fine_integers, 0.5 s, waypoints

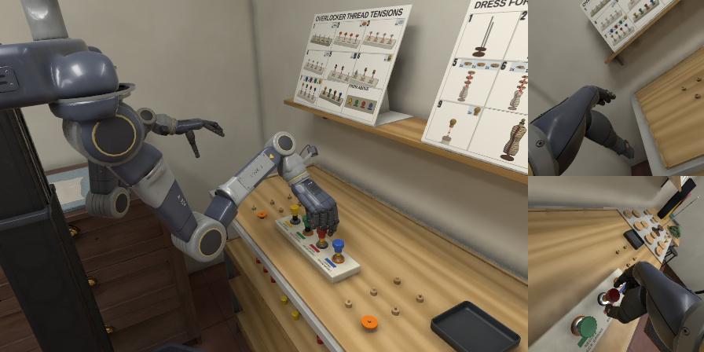R 522 -178 87, 1 1 -100, 34 -94 0, 22, tips 14 21 124, 15 73 126, 6 43 74, -10 40 66, -21 39 59. L 399 351 201, 50 0 -87, -87 0 -50, 96, tips 15 12 123, 21 -106 124, 4 -106 125, -13 -107 122, -28 -104 102. Base. Camera 93 -819 589, 36 84 -41, 90 -43 -8
52211,-17797,8681,-30896,-5495,-194,2240,1441,2061,12414,1522,7275,12553,613,4328,7410,-991,4011,6592,-2105,3944,5936,39899,35123,20120,-19257,19322,-5188,9600,1504,1201,12308,2110,-10569,12422,401,-10624,12529,-1255,-10688,12155,-2815,-10439,10221,0,0,0

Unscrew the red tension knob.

52192,-17794,8744,-30875,5791,-57,2239,1453,2061,12418,1504,7298,12547,617,4363,7379,-993,4016,6587,-2154,3944,5883,39892,35122,20113,-19251,19324,-5193,9600,1501,1199,12308,2112,-10567,12423,401,-10621,12530,-1257,-10690,12154,-2817,-10437,10222,1,2,1
